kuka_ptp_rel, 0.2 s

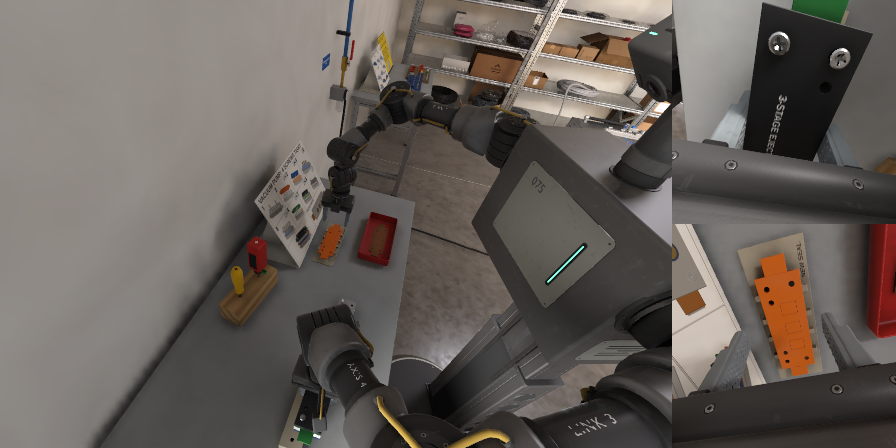R joints 79 61 -114 97 -57 -9 54, 432 -466 96, 0 0 -100, -95 33 0, 72. L joints 85 17 -113 93 -66 -6 57, 504 142 137, 0 0 -100, 95 -32 0, 56. Torso joints 926. Base. Camera 558 360 862, -11 -72 -68, -99 5 11

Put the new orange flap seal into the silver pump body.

R: PTP_REL {A1 -0.02, A2 -0.10, A3 0.01, A4 -0.15, A5 -0.02, A6 0.07, A7 -0.03}
L: PTP_REL {A1 -0.03, A2 -0.03, A3 -0.02, A4 -0.19, A5 0.04, A6 0.09, A7 -0.14}
L: GRIP(45.9)
